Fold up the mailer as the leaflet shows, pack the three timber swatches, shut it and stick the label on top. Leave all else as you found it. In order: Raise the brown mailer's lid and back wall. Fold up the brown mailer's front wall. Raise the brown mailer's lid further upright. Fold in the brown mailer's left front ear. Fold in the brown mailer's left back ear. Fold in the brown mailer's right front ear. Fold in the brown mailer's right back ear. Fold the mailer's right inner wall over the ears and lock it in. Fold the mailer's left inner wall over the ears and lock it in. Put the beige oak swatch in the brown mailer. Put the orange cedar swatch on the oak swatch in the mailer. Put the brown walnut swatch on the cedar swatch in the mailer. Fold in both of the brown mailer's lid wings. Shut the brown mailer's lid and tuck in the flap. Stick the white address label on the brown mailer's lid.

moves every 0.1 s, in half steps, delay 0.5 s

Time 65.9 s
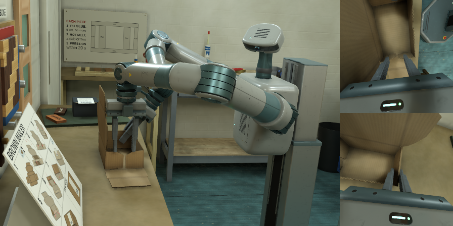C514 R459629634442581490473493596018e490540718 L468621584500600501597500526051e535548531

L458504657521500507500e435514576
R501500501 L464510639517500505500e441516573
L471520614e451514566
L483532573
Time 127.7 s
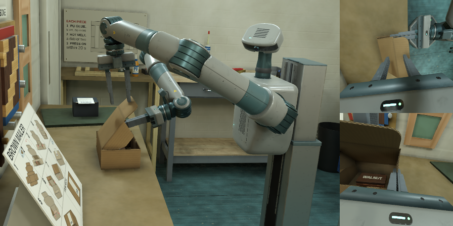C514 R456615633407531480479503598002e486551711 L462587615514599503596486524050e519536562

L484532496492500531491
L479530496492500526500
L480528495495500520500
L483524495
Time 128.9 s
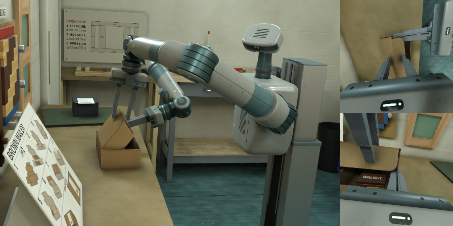C514 R455615633407531480480503598002e486551711 L461601615484599496596516524042e524538551

hold
hold
R506500503500498500500
R527498509500488500500
R551496516500476500500 L499504499499498504500e503496500
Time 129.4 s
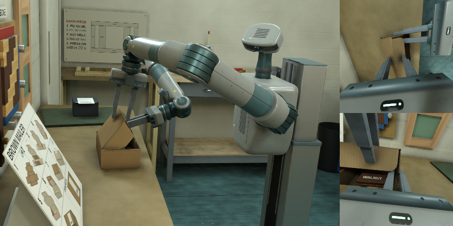C514 R456615633407531480480503598016e486551711 L461602615484599496596516524042e524538551

R570494525500464500500e500482569 L500510500496498516500
R570492534500462500500e502484582 L503514500491498530494
R542488554500478500500e505484585 L511522503488498541500
R507486571500498500500e505484579 L517526505488498547500
R472482578506510497500e515474580 L523532505488500547500
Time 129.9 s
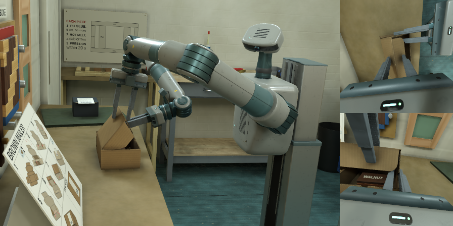C514 R457615633407531478478503598016e486550712 L461602615484599496596516524042e524538551

R445474578511512494514e525460590 L523534505488500547500
R421464585518514490500e539444607 L520534505488500544500
R403456598522516488500e551436615 L519534507488500541500
R395456610531520485500e559432603 L516530507491500536500
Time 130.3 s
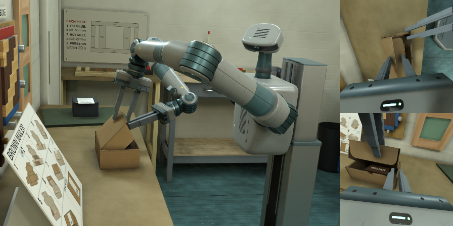C514 R467614638413531462461503592016e486548723 L461604615472596492593529524037e526535549

R391458617538524481500e561430578 L514526505494502527496
R392466621548530476500e555428538 L517516505500500506509
R395470624556534473500e545432499 L523508505504500484524
R401478627562538470500e519460477 L526502505509500467500
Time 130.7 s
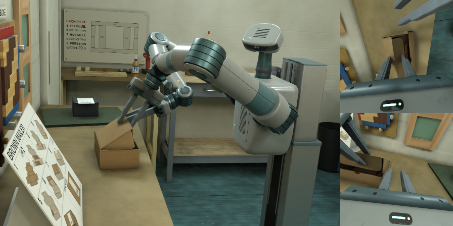C514 R460611651412535468466499594030e489542737 L464609616447584486581555522037e529533548

R407482627564540467500e495492462 L527502506510500460500
R415488629566542466500e471524455 L526512508513500454500
R424494629566542463500e459538444 L526524508514500450500
R435500623566542463500e449556435 L521534507514500447500
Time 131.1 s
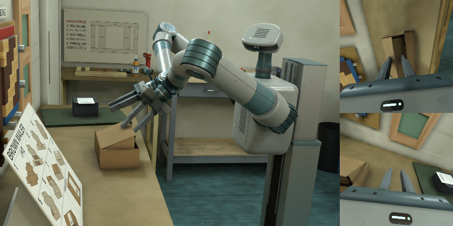C514 R442604669413548487477483596030e499530751 L467614617434573483571568519037e526535550

R443504614564542462500e447558416 L517534505513500452500
R454508600564542459500 L513534504512502459500
R464514587564540459500 L509530503509502470500
R473528571567538465500 L506522503507500481500
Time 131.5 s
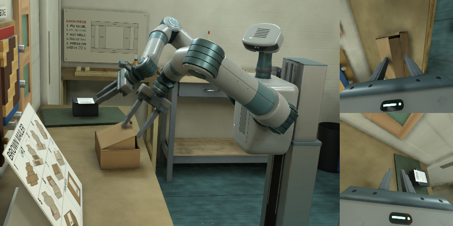C514 R426601690424560524491453588030e501526748 L471615618450585486583552522061e528534549

R483542556567534473500 L504506501504500490500
R491550536559526485500 L504474501503500491500
R496550518547516495500 L503448500501500490500
R502536507533506501500 L501426501503500489500
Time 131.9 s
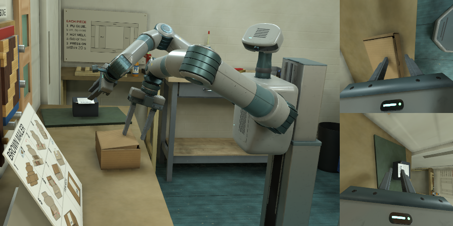C514 R414602711452559565495424565030e491536732 L473621618477597494594524525061e525540547

R503522503518502504500 L503422503501500490500
L503444503501500493500
hold
hold
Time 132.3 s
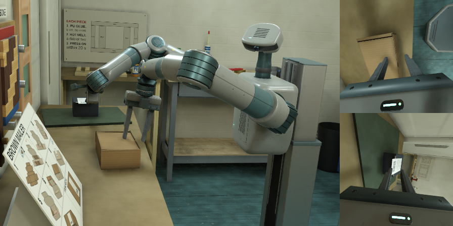C514 R411608720472541587491409540030e486548718 L474622618483599496595517525060e524542547

hold
hold
R503500503 L501498499500498500500e500498503
R500506514504500501500 L496498490500484500500e501496501
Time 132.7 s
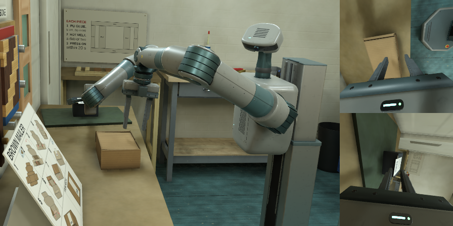C514 R410612721475528593493404527030e484556711 L474611619489599497596511525060e525538548

R496510527507498501500 L490498479503468500474e504496498
R492514543511498503500 L479496467504450498500
R490512548511500503500e495520509 L474496455504436498500
R491508541509500503500 L469496448504426498500
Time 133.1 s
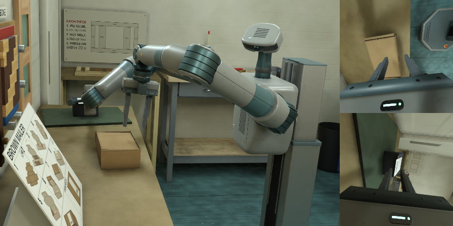C514 R410613720475528593493404527030e483557711 L474610619490599497596511525060e525538548

R494504530506500503470 L469498446506422500500
R498500517 L469496446506422500500e505500491
R502498510 L469496446506422500500e506500494
R502484504 L469496446506422500500e503498497
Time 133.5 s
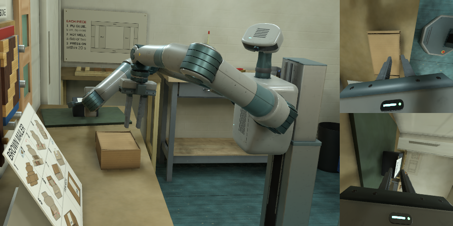C514 R409615725474524594493403523030e483558713 L471609615491600497590510542034e526537548

R504468501 L468498447504422498500e501502499
R512428484497492497500 L468496447504422498500e500504497
R525394460494484497500 L469494448506422500500e499504499
R545398421490468496500 L471494447506422500500e497504500
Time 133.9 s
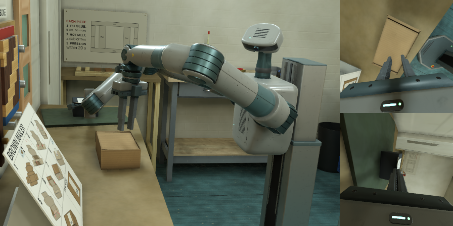C514 R408615729474520594495402519001e483559714 L466609606493600497564507577034e528537546

R564424390489456495500 L472496448506424500500e496504502
R576454365487446493500 L475498457504436498500e494504503
R579472354488442492500 L480498469503452500500
R581484348487440490500e539432491 L487498482503470500500
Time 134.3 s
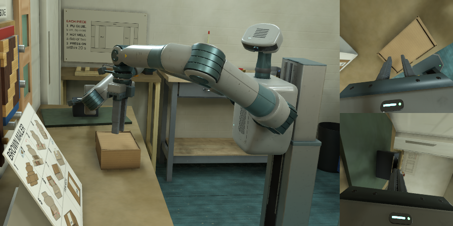C514 R408609728472521594494402520000e483556715 L460609597496600497525504597034e529537545

R584492345487440488500e536444485 L493498490500484500500
R586496344487438488500e534452482 L498498496500492500500
R586500341490438487500e529462478
R586506341493438490500e522472471
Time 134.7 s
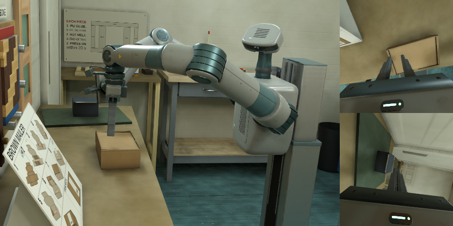C514 R418597711451527583486404523000e491537717 L456609589497600499484501599034e530537544

R587512340496436493500e519482463
R587516340496436496500e515488456
R587520340497436500500e513496449
R586526338499436504500e508506436
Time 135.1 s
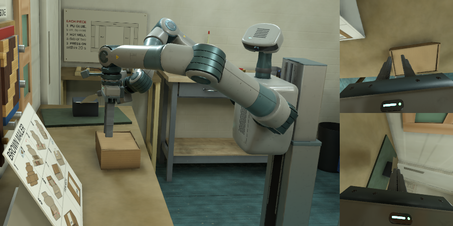C514 R431595685428536559472407522000e498526715 L454609587498600499474500597034e529537544

R586532341500436511500e507516423
R584538343499436518500e505528411
R583542350498438523500e504536404
R571536374498448520500e504534418
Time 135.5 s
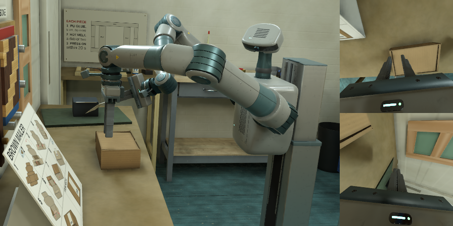C514 R444597659413540530462408512000e502522710 L454609587498600499474500597034e529537544

R556528407499460516500
R535516443499474510500
R521508470
R510502487
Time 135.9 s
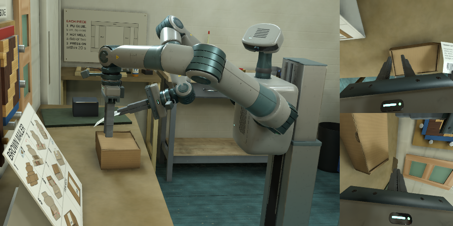C514 R458602633406533498467406499000e503523698 L454609587498600499474500597034e529537544

R504500496499498501500
hold
hold
hold
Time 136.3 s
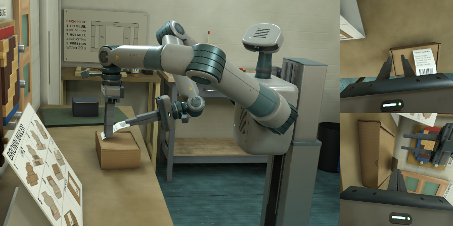C514 R466607618406525477476403494000e504528686 L454609587498600499474500597034e529537544

hold
hold
R502498504
hold
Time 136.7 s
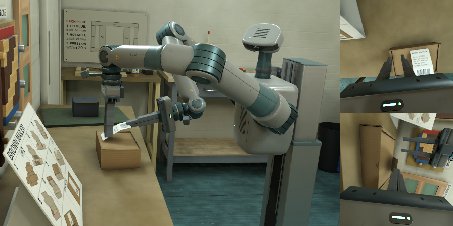C514 R467607616406524475477403494000e504529685 L454609587498600499474500597034e529537544

hold
R503512506 L491502547
R503528506 L481508590499502501500
R502538507 L470516627e441500585
R500538506 L468524629e438504590
R502530504 L475536604e449512573
R504522501 L485544571
R503512500 L495546537
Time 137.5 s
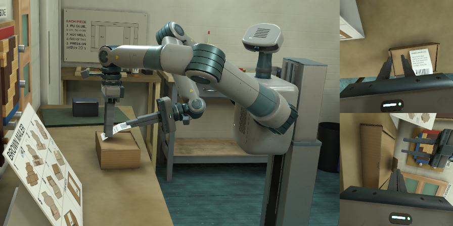C514 R467608616406524475477403494000e504529685 L453609590497600500474500597034e529537545

L498542517
L500532506
L502524504501500501500
L503516503
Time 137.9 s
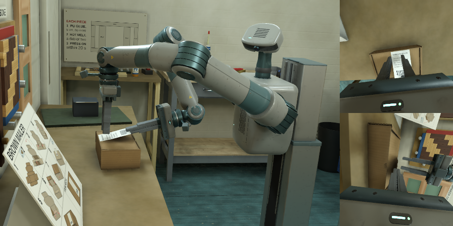C514 R467614617406524475477403494000e502534682 L449613609497600498475501597034e520537558

hold
hold
hold
R503492503
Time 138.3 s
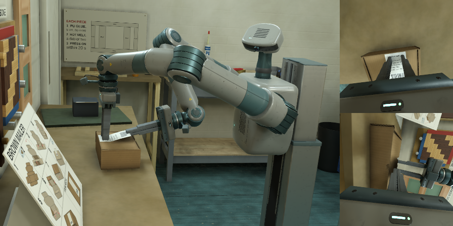C514 R467615617406524475477403494000e502535681 L448620612497600499475500597034e517540561

R503488503501500499514
hold
hold
hold
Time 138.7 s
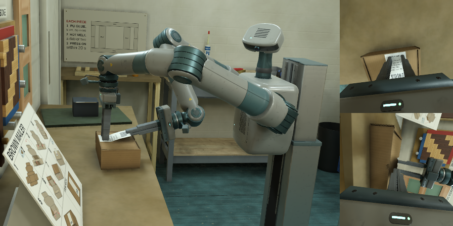C514 R467615617406524475477403494000e501535681 L448620612496600499475500597034e517540560

R503496503
R516494507
R533490512e510490493
R544486515e515484490
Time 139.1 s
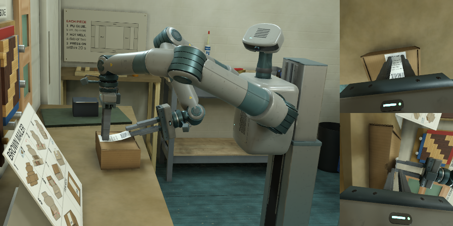C514 R467614617406524475476403493014e502534682 L448620612496600499475500597034e516541560

R546482522499500501500 L503512503
R520468555497500509500 L503500503
R489452587496500516526 L507488504
R468446600493500521500e490470565 L538482512e517480491
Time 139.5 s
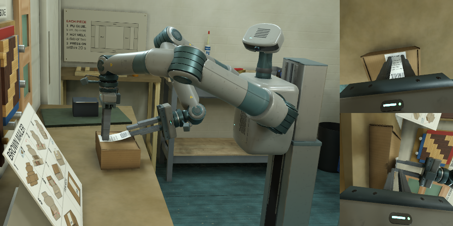C514 R468614617406525475476403493014e502534682 L448620612496600499475500597034e516541561

R465452588493500521500 L568480521e528470480
R480466556495500517500 L568492518e524476481
R491480527 L545510510
L518524504
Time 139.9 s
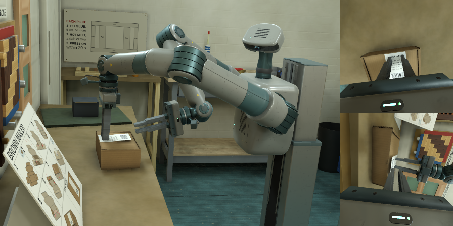C514 R474611622406522475478403494014e504531681 L448620612497600499475500597034e516541561

L504526501
L500504503
L507488504
L538482512
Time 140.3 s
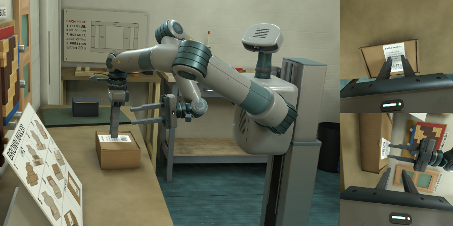C514 R469603635404511474489401497040e503527691 L456618614496600499475500597034e520537558

L568480521e524474487
L568494521
L546510513
L517524505
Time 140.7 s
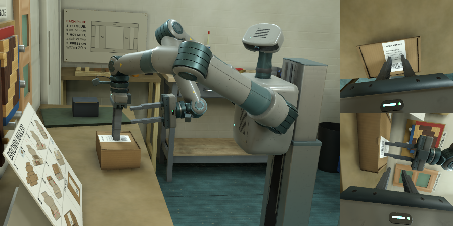C514 R468603636404510474490401497040e503527691 L457620614497600499475500597034e520537557

L504528501
hold
hold
hold
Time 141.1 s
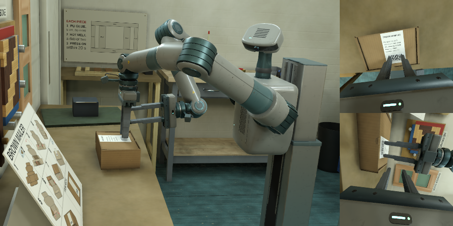C514 R468603636404510474490401497040e503527691 L466618617496600499475500597034e523534555

L501514501
hold
hold
hold
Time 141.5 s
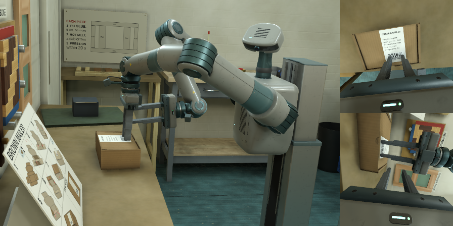C514 R468603636404510474490401497040e503527691 L467621617496600499475500597034e523534555

hold
R499500501
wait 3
L504484498
L510454490500500500500
L529420467499500504500e547462471
L550398439497500509536e575450447
L572404414497500511500e600456421
L581420395496500513500e611472404
